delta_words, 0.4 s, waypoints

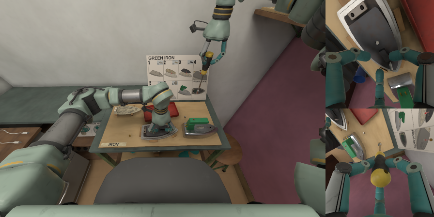R 203 223 489, 0 100 0, 79 0 61, 25, tips 0 -20 144, 18 10 144, -17 10 144. L -8 501 305, 0 100 0, -8 0 100, 40, tips 0 28 133, 24 -14 133, -24 -14 132. Base. Camera 559, 0 75 67, 100 0 0

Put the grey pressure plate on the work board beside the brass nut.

R right 0 tipaway 0 close 15t500521489i462482468m536484473 L left 1 down 26 tipaway 0 close 1t500500500i500500500m500501500 B500500500
